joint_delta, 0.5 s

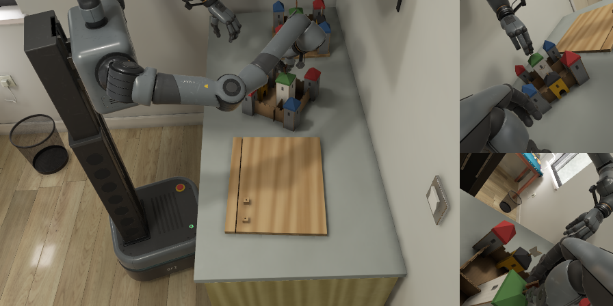R joints 66 28 -42 60 100 -92 -98, 635 -44 190, 17 18 -97, -67 74 2, 1, tips 16 37 123, 24 54 124, 6 55 124, -13 42 58. L joints 37 97 -50 132 86 -37 1, 488 231 192, 1 0 -100, -67 74 -1, 45, tips 17 -16 123, 26 -78 124, 6 -78 124, -15 -78 121. Torso joints 698. Base. Camera 155 -1202 1232, 13 63 -77, 95 -29 -8

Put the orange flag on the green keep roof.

R500500500499500500500512t500494500i501507500m500507500r500499504 L500500500500500500500501t500500500i500500500m500500500r500499500 B500500500
